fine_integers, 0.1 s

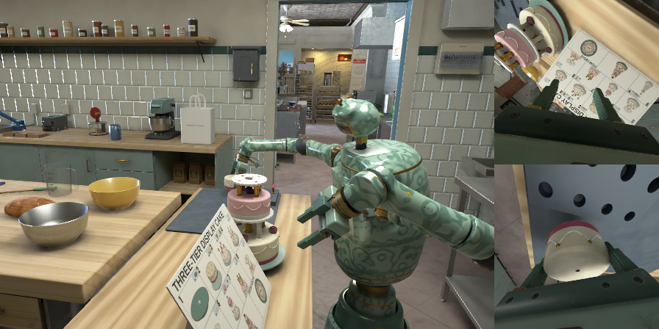R 577 -529 82, 37 12 -92, -34 94 -1, 95. L 358 432 271, 59 -42 -69, 9 89 -46, 65. Base. Camera 488 1198 637, 1 -97 -26, -100 -1 1
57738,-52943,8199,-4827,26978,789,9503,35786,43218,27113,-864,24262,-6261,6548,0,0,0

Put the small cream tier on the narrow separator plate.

57108,-48153,10633,-4823,27022,927,8463,35774,43255,27096,-865,24260,-6266,6523,-1,10,-1
